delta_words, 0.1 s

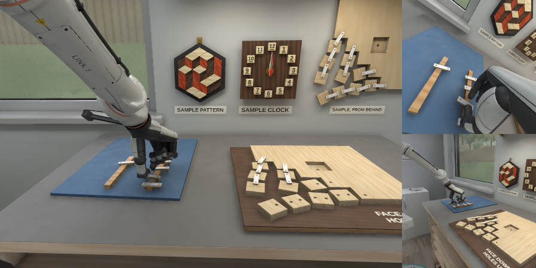R -154 349 667, -1 100 1, 29 -1 96, 6, tips 24 47 155, 25 87 157, 9 62 105, -14 57 94, -30 56 84. Base. Camera 389, 0 32 95, 100 1 0

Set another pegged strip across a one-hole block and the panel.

R down 2 away 1 close 1t500500500i500500501m499500500r500500500l500500500 B500500500
